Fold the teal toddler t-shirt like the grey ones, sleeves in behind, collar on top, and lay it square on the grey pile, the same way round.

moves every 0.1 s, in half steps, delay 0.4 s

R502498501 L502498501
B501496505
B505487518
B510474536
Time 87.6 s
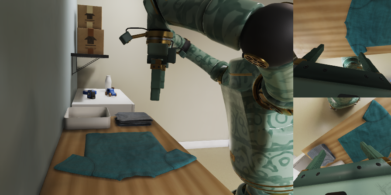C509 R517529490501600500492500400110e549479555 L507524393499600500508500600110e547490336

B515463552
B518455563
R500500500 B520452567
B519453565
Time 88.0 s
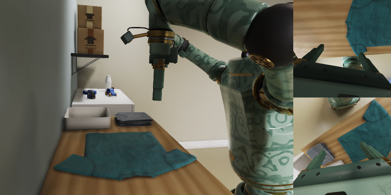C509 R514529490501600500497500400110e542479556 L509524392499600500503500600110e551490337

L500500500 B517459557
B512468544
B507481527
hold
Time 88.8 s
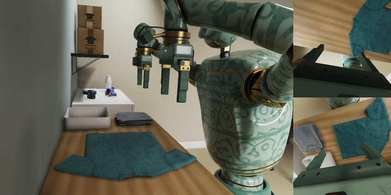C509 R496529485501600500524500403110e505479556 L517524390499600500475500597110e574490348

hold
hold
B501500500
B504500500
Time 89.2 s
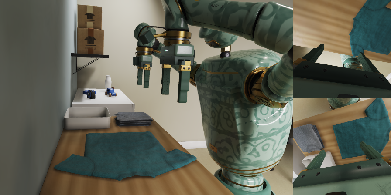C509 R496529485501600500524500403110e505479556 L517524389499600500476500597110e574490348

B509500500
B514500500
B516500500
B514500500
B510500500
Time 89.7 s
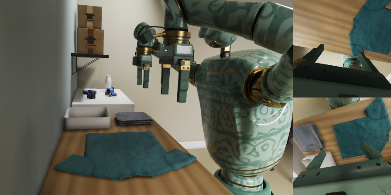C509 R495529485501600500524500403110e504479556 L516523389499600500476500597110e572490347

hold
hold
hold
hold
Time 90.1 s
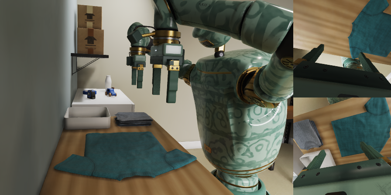C509 R489529483501600500524500403110e498479555 L510524388500600500476500597110e567490346

hold
R494502500500506500460 L492502504500506500460
R485504499500512500460 L482504509500512500460
R477508499500518500460 L473508512500518500460
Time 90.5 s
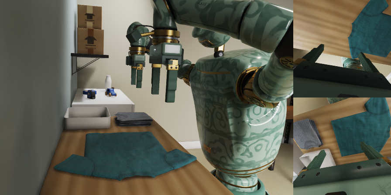C509 R489529483501600500524500403110e498479555 L510524388499600500476500597110e566490346

R473510499500520500460 L468510515500520500480
R471510499500522500465 L465512516500522500500
R469512498499524502500 L463512517500524500500
R466514499499526502500 L458514518500526500500
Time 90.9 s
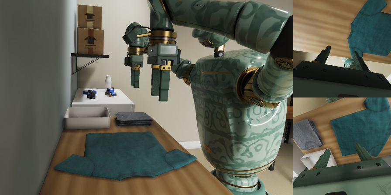C509 R486530483501600500516500401069e498480554 L507525389500600500483500599059e563490347

R463516498500528500500 L455516521499530502500
R461518497500532500500 L451520522499532502500
R459520497500534500500 L448522523499534502500
R456522498499534502500 L448524523500534500500
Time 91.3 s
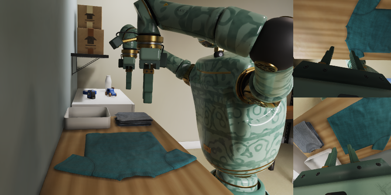C509 R480533483501600500499500400034e496482553 L499527393500600500500500600050e555492351

R454524497499536502500 L448524525502536501500
R457528496500538500500 L445528526502538501500
R457530496500538500500 L443532525499538502500
R456534498499538502500 L442534527499540502500
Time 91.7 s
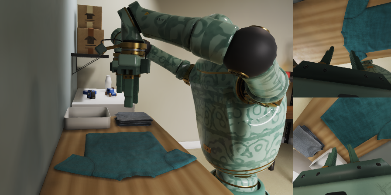C509 R471537483501600500476500403034e494485551 L488532397500600500524500597050e545496356

R456534498499540502500 L442534527499540502500
R459536497499540502500 L445538526500540500500e456548544
R461540496499540502500 L448542525500540500500
R463542496499540502500 L450544523499540502500
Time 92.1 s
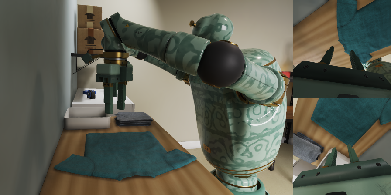C509 R461544482501600500450501413034e491489548 L476539403500600500550500587050e534503364

R467542497500540500500 L452544524499540502500
R472544497500538500500 L455546521499538502500
R476546496499536502500 L460548520501536503500
R480544497499534502500 L465550518501534503500
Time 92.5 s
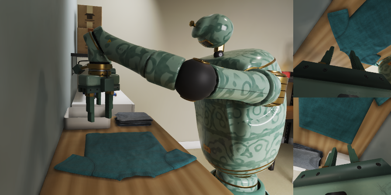C509 R453552482500600500427500432034e489495544 L465547409501600500573499569050e525513374

R484542499499534502500 L468550515499534502500
R486542497500532500500 L473548512499532502500
R490540499498528499500 L477546511499530502500
R492536497500522500500 L483544507499524502500
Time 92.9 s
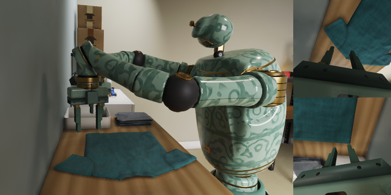C509 R447562481500600500411500454034e487501541 L456558413501600501588499547050e520521384

R494534500499516502500 L487542506499516502500
R496532499 L492540506
R498528499 L495536503
R500524500500500500500 L497530501500500500500
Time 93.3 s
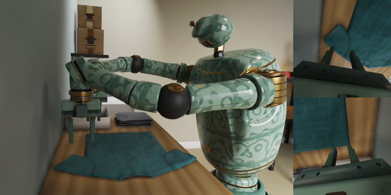C509 R445571481500600500404501473034e486507540 L451568415501600500596499527050e518528391

R502520501 L497524501
R500510500 L499514502
hold
hold
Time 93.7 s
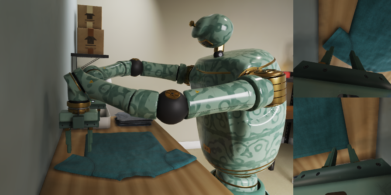C509 R444577481500600500403500476034e485511539 L449576416500600500597500524050e518532393

hold
R502500501
hold
hold
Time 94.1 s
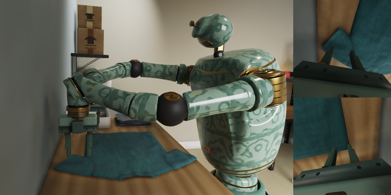C509 R444579481500600500403500476034e485511539 L449578416500600500597500524050e518532394

R504498501 L502496501
hold
hold
hold
R500502500 L498502499
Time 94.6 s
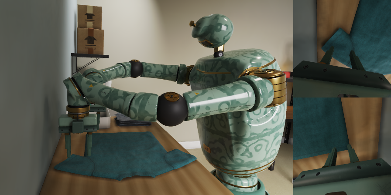C509 R444579481500600500403500476034e485511539 L449578416500600500597500524050e518532394

R499506502 L495504496
R501510503 L491508495
R501512503 L489512494
R502512501 L491516497
R499514502 L491518497
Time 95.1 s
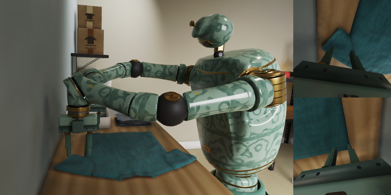C509 R444579481500600500403500476034e485512539 L449578416500600500597500524050e518532394

R500514500 L492520497
R502512501 L496518499
R502510501 L500514500
R502508501 L500510500
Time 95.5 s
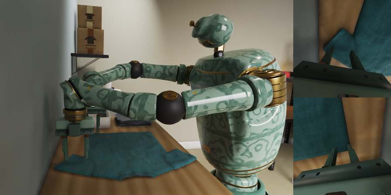C509 R444582481500600500403500476034e485513539 L446581415500600500597500524050e517532398

L500506500
hold
hold
hold
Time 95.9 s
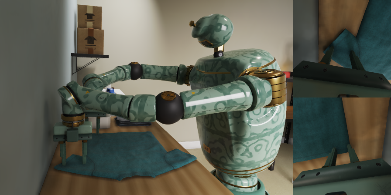C509 R444585481500600500403500476034e485515539 L445584415500600500597500524050e516533399

hold
R498498499
hold
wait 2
R500500500
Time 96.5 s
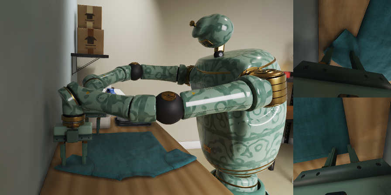C509 R444585481500600500403500476034e485515539 L445584415500600500597500524050e516533399

R500502500 L503502499500500500493
L504502499
R502500501500500500496 L508502501501500498490
L510502501501500498494
R504498501500500500495 L509502503501500498490
R506498502 L509502503
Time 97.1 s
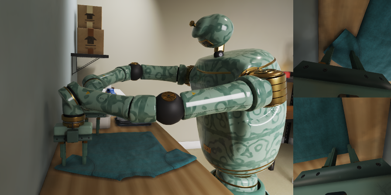C509 R444585481500600500403500476034e485515539 L445584415499600500597501524043e517533399

R506498502500500500496 L509502503500500500495
R506498502 L510502501
R506500502500500500497 L510502501500500500494
R506500502 L510502501
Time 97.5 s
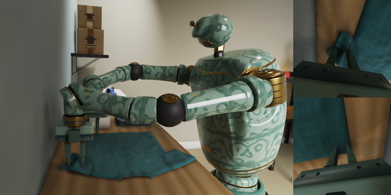C509 R444585481500600500403500476026e485515539 L447584415500600500597500524030e517534397

R506500500500500500494 L510502501501500498494
R506498500 L510502501
R506498502500500500496 L508502501501500498495
R506498502 L509502503
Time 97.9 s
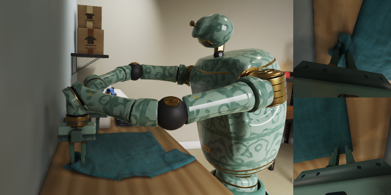C509 R445585482500600500403500476019e485515540 L448584415499600500597501524020e518536395

R506498502500500500493 L509502503500500500495
R506498500 L509502503
R506498502
R504500501
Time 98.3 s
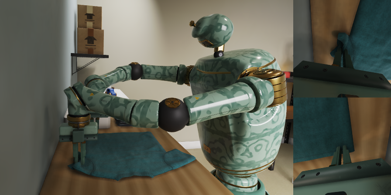C509 R446585482500600500403500476007e485515541 L450584416500600500597500524008e519536393

L504502499
hold
hold
hold
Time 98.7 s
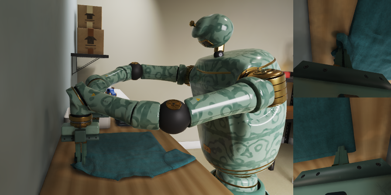C509 R447585482500600500403500476000e485515542 L451585416500600500597500523003e519537392

R498492499500500500536
R496486499
R491486497
R489492496
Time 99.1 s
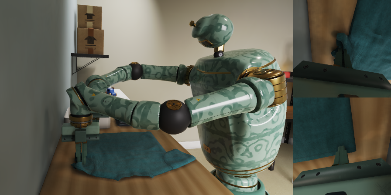C509 R447585482500600500403500476000e485515542 L451585416500600500597500523003e520537392

R489498496
R491502497
R494508498
R498510499
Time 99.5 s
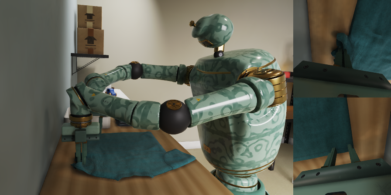C509 R445583482500600500403500476036e485514540 L451585416500600500597500523003e520537392

R500512500
R502510501
hold
hold
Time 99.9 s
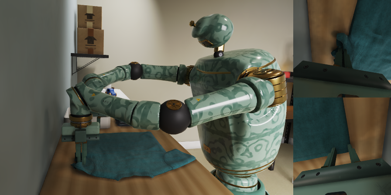C509 R444585481500600500403500476036e485515539 L451585416500600500597500523003e520537392

R500500500
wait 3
R500502500
hold
hold
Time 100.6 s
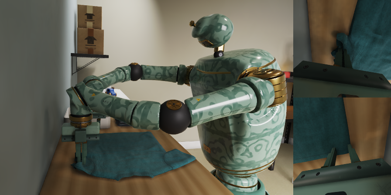C509 R444586481500600500403500476036e485516539 L451585416500600500597500523003e520537392

hold
R502504501
hold
R500504500
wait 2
R502504501500500500496
R504504501499500502490
R506504502499500502490
R508506503500500500490
R508506503
R506504502500500500493
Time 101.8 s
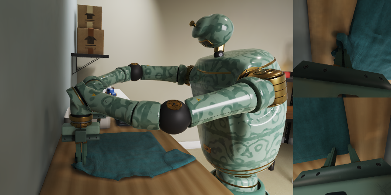C509 R444586481500600500403500476036e485516539 L451585416500600500597500523003e520537392

R506504502
R506506502500500500497
R508506503
R508504503500500500496
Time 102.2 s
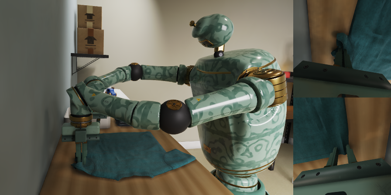C509 R445586482500600500403500476019e485516540 L451585416500600500597500523003e520537392

R508504503
R506506502500500500497
R508506503
R508506503501502498495
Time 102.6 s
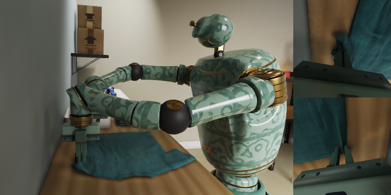C509 R446586482500600500403500476012e485516541 L451585416500600500597500523003e520537392

R508504503
R505504504
R505506504
R504506501500500500500
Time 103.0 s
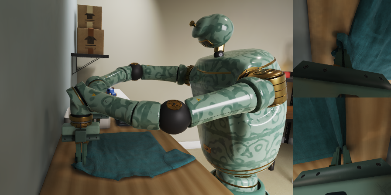C509 R447586482499600500403499476004e485515542 L451585416500600500597500523003e520537392

hold
hold
hold
R503498503499500502500 L502494501499500502500
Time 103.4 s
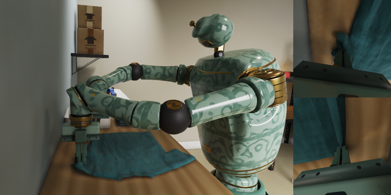C509 R448586482500600500403500476004e485515542 L451584416500600500597500523003e520537392

R503492503499500504500 L504484501499500504500
R504490501498500506500 L506478502497500508500
R504488499497500508500 L506476502497500508500
R504488501497500509500 L506478500497498508500
R504488501497500509500 L508476501497498509500
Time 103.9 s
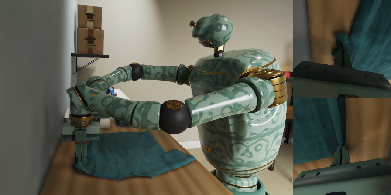C509 R448586482498600500403498476004e485515543 L451584416499600500597501523003e520537391

R504488501497500509500 L514476503497500509500
R506488500499500510500 L518474504499502510500
R506488502498500512500 L520474504498500512500
R508488503496500513500 L523474506496500511500
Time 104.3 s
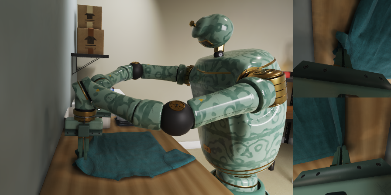C509 R448584482493600498403492476004e486514546 L452579416493600498597507524003e521537386

R509488503496502513500 L527476509496500511500
R509488505497502514500 L529476508496500511500
R511490504497500514500 L534480507497500514500
R513490504497500514500 L537482510497500514500
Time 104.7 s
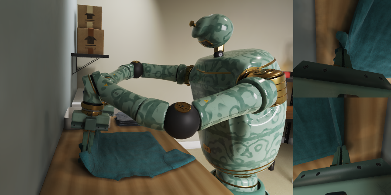C509 R449582483485599496404484476004e487512550 L456574417485599497596516524003e524537380

R513492504496500513500 L539486511496500513500
R513492504496500513500 L539490511496500513500
R513496504497500514500 L539494511496500513500
R514496503497500514500 L540498511497500514500e518512483
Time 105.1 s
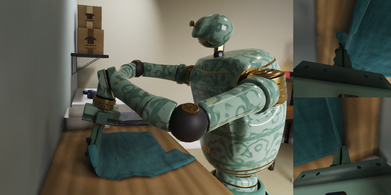C509 R451580483475597494406475477004e488511554 L462570419475597494594525523003e528537374

R511498504496500513500 L539502509497500514500
R511500504496500513500 L537506508496500513500
R511502504497500514500 L535512509496500513500
R511502504497500514500 L531514508496500511500
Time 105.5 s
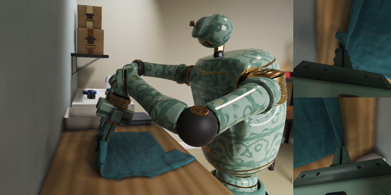C509 R454579484466594492409465478004e489511557 L470568421466594492591535522003e532537369

R509504503496500513500 L529516508496500511500
R508506503496500513500 L525518508496500511500
R506508502496500511500 L521520507496500511500
R506508500496500511500 L518520504498500512500
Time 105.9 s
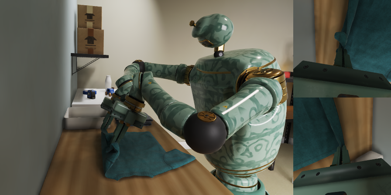C509 R456579485457590490413456478004e490512560 L478570423456589490587545521003e535540366

R506508500496500511500 L514520503498500512500
R506506502499500510500 L512520502497500509500
R504506501499500510500 L508520503497500509500
R502506501497500508500 L508518503497500508500
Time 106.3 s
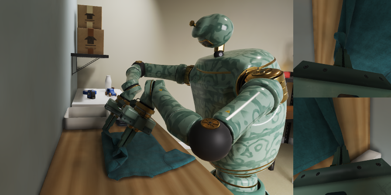C509 R457580485449585487417448480004e490513561 L482574424449585488583552520003e538544365

R502506501497500508500 L506516502497500508500
R502506501498500506500 L502514501497500508500
R502504501499500504500
R500500500 L502504501
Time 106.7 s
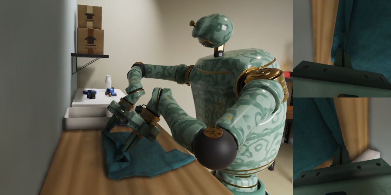C509 R458582485443581486422441480004e490515561 L484578424443581486579558519003e541549365

L502500501
hold
hold
R502496501500500500512 L500496500500500500515
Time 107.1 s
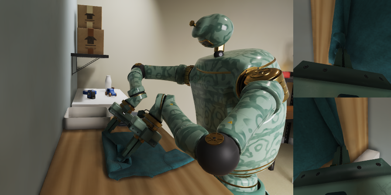C509 R458583485440579485423439481004e490516562 L485581424440579485577562519003e542551365

R502492501500500500526 L501492498500500500533
R502490501 L503488499
R504490501500500500508 L506488502500500500514
R508492503 L509488503501500498500
R511494504501500496500 L513490504501500496500
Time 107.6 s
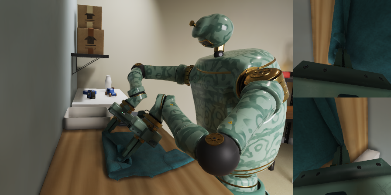C509 R458583485441579485423439481021e490516562 L485581424440579485577561519026e542550365

R518496504502500494500 L520492504502500494500
R523498506503500492500 L525494506503500492500
R529498508504500489500 L533496509504500489500
R533498509504500487500 L539496511503500486500
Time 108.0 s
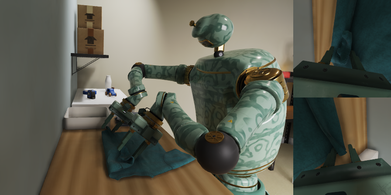C509 R459581485441579485423439481038e491515562 L486578425441580486577561519050e541549365

R539496509506500483500 L542494512504500482500
R542494512505500478500 L546492513505500478500e487478500
R544488513506500475500 L546488513506500475500
R546482513507500473500 L547482516507500473500
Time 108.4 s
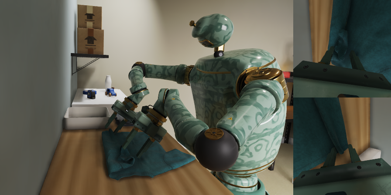C509 R464581487446583487419445480038e491513563 L492578426446583487581555520050e540546364

R547476511509500472500 L547474516508500471500
R547472511508500471500 L546470515508500471500
R540470511506500475500 L540468513506500475500
R535472509506500481500 L534470511507498479500
